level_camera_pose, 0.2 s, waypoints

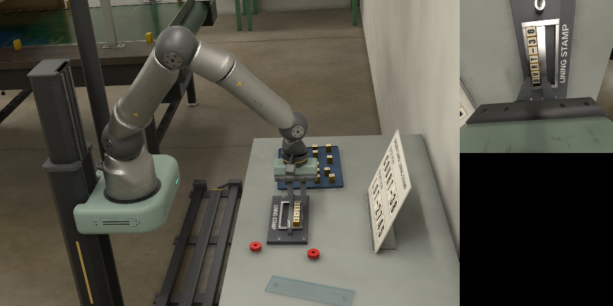R 96 940 1497, 0 100 0, -99 0 13, 20. Base. Camera 977, -4 46 89, 100 9 0
R524735624500600500401500513020 B500500500

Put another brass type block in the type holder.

R524735624500600500401500513030
